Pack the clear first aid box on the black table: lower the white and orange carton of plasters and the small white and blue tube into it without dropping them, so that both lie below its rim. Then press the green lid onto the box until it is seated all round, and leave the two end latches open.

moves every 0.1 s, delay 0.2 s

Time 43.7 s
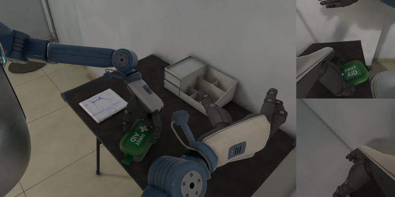C541 R554593359520509598597487482136t521485675i530648677m506649678r482650673l460647646e458629216 L491667392480591463410497544063t522490677i521376678m509436589r486439580l469441572e370607447

L499499500i500499500
Lt500501500
Lt500503500i500498500
Lt500506500i500494500m500501505r500501502l501502503
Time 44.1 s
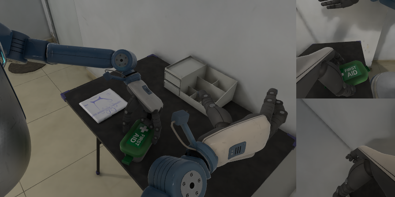C541 R554593359520509598597487482136t521485675i530648677m506649678r482650673l460647646e458629216 L491667392480590462410499544066t522492677i521374678m509436589r486439580l469441572e369607447

Lt500505500i500495500m500502510r501505505l500502504
Lt500502500i501498500m500503511r500502508l501502508
Lt500502500i501499500m500500508r500501505
L499494499501500499500m500500506r500500503
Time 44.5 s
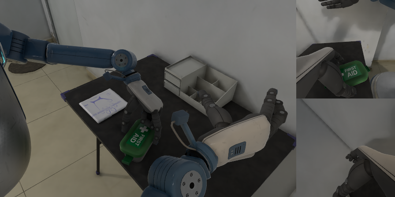C541 R554593359520509598597487482136t521485675i530648677m506649678r482650673l460647646e458629216 L491667392480590462410499544072t522497677i521369678m509438599r486443585l469443577e369607447

L497487499504500497500r500500503l500500502
L490481501511500493500r500500503l500500502
L481480503517500491500m500500501r500500503l500500502
L470485507520500489500r500500503l501500502
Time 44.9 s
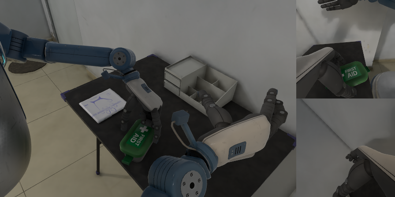C541 R554593360520509598597488482136t521485675i530648677m506649678r482650673l460647646e458629216 L490663392484594468410500544074t521499677i522369678m509438605r486443590l469444582e366605449

L465492509520500490500r500500503l501500502
L469500509516500492500
L478506507511501495500l500501501
L488513504506501498500
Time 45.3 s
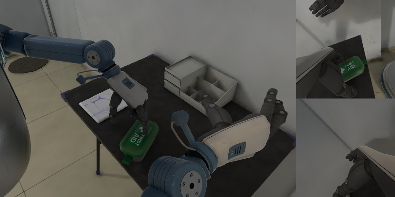C541 R554593359520509598597487482136t521485675i530648677m506649678r482650673l460647646e458629216 L478659397498600495410500543074t521499677i522369678m509438605r486443593l470444584e350600451

L495515502
L499515500
L500513499
L499515499
